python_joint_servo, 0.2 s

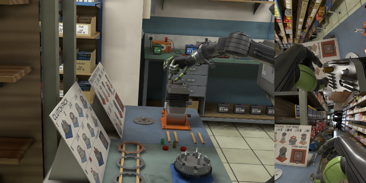R joints 59 84 -72 108 -165 0 -74, 539 -322 214, 48 62 -62, 86 -17 49, 47, tips 15 16 124, 21 78 126, 4 78 126, -13 78 122, -28 80 109. L joints 107 12 -105 100 50 -66 33, 553 -35 231, 54 38 -75, -58 82 0, 15, tips 15 -26 124, 15 -69 126, 6 -44 74, -10 -41 66, -21 -39 59. Torso joints 462. Base. Camera 733 1591 611, 0 -96 -27, -100 -1 5
right.servo_j([1.031, 1.466, -1.263, 1.880, -2.877, 0.003, -1.288])
right.gripper.move(0.047)
right.move_thumb(0.015, 0.016, 0.124)
right.move_index(0.021, 0.078, 0.126)
right.move_middle(0.004, 0.078, 0.126)
right.move_ring(-0.013, 0.078, 0.122)
right.move_little(-0.028, 0.080, 0.109)
left.servo_j([1.872, 0.214, -1.825, 1.739, 0.865, -1.157, 0.577])
left.gripper.move(0.015)
left.move_thumb(0.015, -0.026, 0.124)
left.move_index(0.015, -0.069, 0.126)
left.move_middle(0.006, -0.044, 0.074)
left.move_ring(-0.010, -0.041, 0.066)
left.move_little(-0.021, -0.039, 0.059)
torso.move(0.462)
base.move(0.000, 0.000, 0.000)

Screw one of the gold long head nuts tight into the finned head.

right.move_index(0.021, 0.077, 0.126)
left.servo_j([1.886, 0.126, -1.839, 1.669, 0.900, -1.284, 0.681])
left.move_index(0.014, -0.069, 0.126)
left.move_middle(0.006, -0.044, 0.073)
left.move_ring(-0.010, -0.041, 0.065)
